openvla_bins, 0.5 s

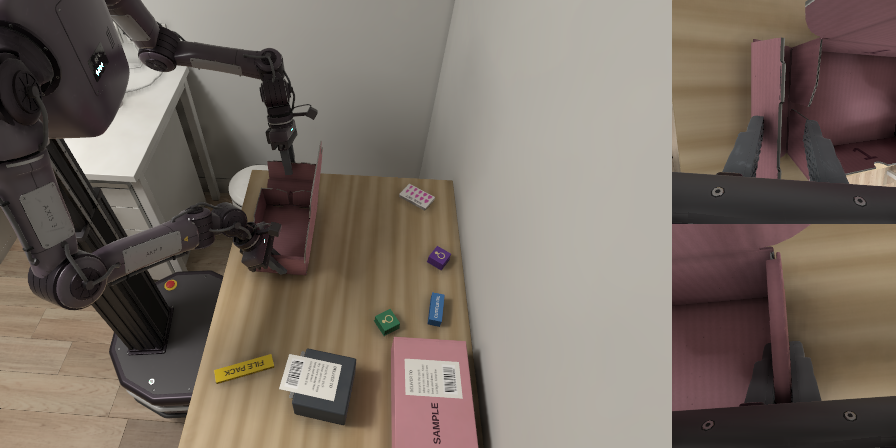R -138 109 1176, 50 57 65, -9 78 -62, 9. L -128 -158 1285, 14 87 48, -13 49 -86, 34. Base. Camera 1014, 0 -62 -78

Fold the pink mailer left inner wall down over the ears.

128 128 128 128 128 128 12 122 170 74 129 129 129 78 128 128 128
